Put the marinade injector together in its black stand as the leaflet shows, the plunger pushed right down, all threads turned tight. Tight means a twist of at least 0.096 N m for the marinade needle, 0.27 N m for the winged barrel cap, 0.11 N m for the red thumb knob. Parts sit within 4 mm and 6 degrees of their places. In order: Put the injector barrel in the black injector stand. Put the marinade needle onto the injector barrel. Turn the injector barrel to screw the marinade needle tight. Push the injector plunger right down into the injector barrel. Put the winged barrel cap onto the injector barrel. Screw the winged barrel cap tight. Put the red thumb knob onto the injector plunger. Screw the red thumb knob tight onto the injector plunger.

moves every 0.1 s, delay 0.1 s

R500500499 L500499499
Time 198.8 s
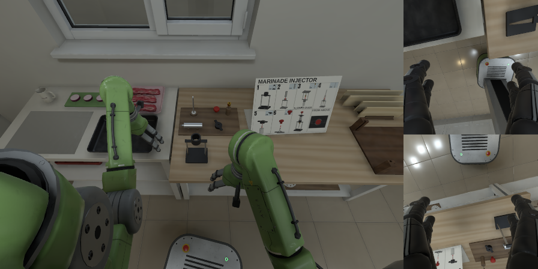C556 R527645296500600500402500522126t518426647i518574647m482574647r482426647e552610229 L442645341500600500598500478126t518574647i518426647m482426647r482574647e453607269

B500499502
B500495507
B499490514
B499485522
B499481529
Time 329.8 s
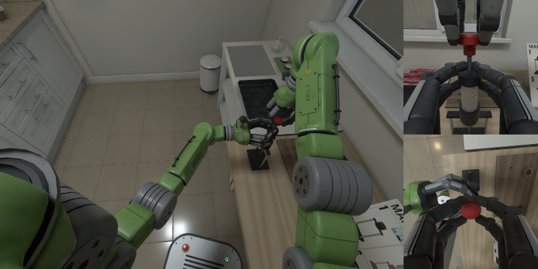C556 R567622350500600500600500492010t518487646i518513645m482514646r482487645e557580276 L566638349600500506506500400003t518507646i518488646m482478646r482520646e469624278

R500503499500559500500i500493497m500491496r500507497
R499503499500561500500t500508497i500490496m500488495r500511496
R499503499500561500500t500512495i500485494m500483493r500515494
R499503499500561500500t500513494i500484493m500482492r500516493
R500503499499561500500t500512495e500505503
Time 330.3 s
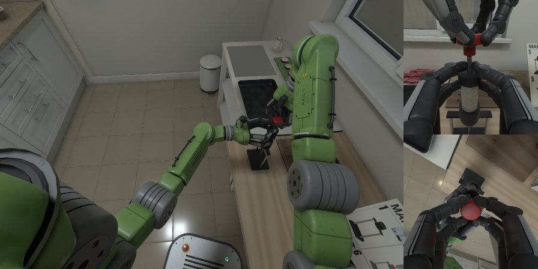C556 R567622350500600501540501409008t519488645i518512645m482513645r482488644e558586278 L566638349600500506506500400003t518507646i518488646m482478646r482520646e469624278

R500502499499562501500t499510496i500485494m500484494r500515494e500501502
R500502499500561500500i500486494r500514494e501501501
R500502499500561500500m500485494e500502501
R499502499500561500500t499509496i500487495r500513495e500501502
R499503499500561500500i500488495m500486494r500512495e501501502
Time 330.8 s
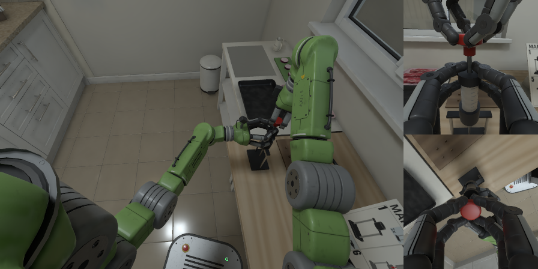C556 R567623350500600500427501431008t519488645i518512644m482512645r482488644e558587278 L566639349600500506506500400003t518507646i518488646m482478646r482520646e469624278

R500502499500561500500e501501501
R500502499500561501500t499508497i500489496m500487495e501501502
R500503499500562501500e501500501 Le500501501
R500503499499561500500e500501502
R499503499499561500500e500503503
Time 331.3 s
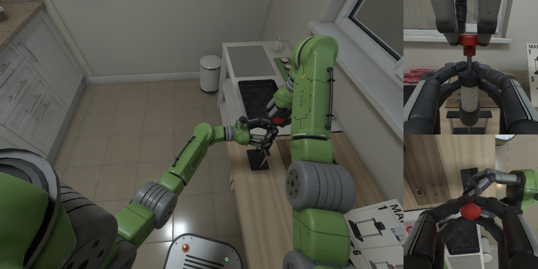C556 R567623350500600500406500535008t519488645i518512645m482513645r482488645e558586278 L566639349600500506506500400003t518507646i518488646m482478646r482520646e469624278

R499503499500561500500r500511496e500503502
R500503499500561500500i500490496e500502501
R500503499500561500500t499507497m500488495r500510496e501502501
R500503499500561500500e500502501
R500503499500561500500e500503501
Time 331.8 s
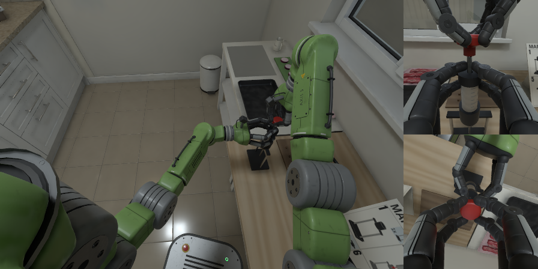C556 R567622350500600500491500600008t519488645i518512645m482513645r482487645e558586279 L566638349600500506506500400003t518507646i518488646m482478646r482520646e469624278

R500503499500561500500e501502500
R500503498500561500500e500503500
R500503498500561500500
R500503499500557500500
R499502499500536500500
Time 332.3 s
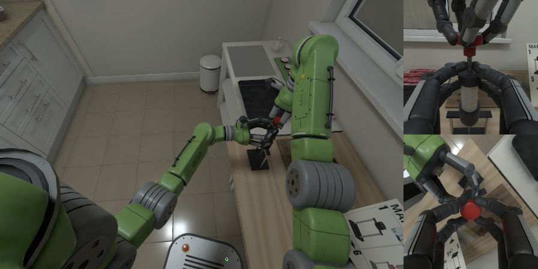C556 R567622350500600500584500554008t519488645i518512645m482513645r482487645e558588279 L566638349600500506506500400003t518507646i518488646m482478646r482520646e469624278

R499502499500514500500t500508497i501489496m501487495r501511496
hold
hold
Rt499506497i500492497m500490496r500509497
R500503499500497500500t500502499i500497499m500497499r500503499
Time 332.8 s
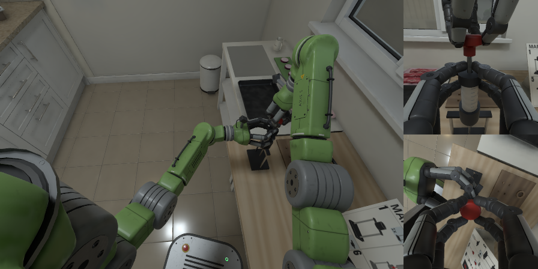C556 R567622350500600500590500544008t519488645i518512645m482513645r482487645e558588279 L566638349600500506506500400003t518507646i518488646m482478646r482520646e469624278

R500503499500486500500t500499500i500501500m500501500r500499500
R499502498500472500500t500499500i500501500m500501500r500499500 Lm501519493r501485495
R499502498500457500500t500498500i500502500m500502500r500498500
R500502499500445500500t500497500i500502500m500503500r500498500
R500502499500440500500t499493501i500505501m500506501r500494501
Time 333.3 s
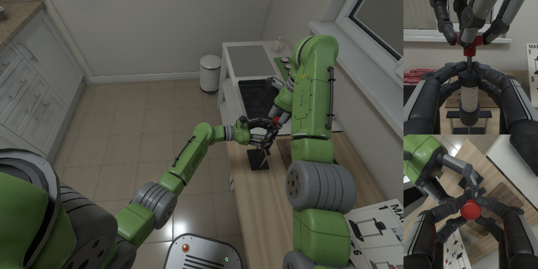C556 R567622350500600500551500586013t519486645i518515645m482514645r482485645e558585278 L566638349600500506506500400003t518507646i518488646m482478646r482520646e469624278

R500501499500439500500t499492501i500508501m500508501r500492501e500495500
R499499499500439500500t499493501i500508501m500507501r500493501e500498502
R499498499500439500500t500497501i500504501m500503501r500497501e500499503
R499498499500440500500i500501501e500500503
R500499499500440500500
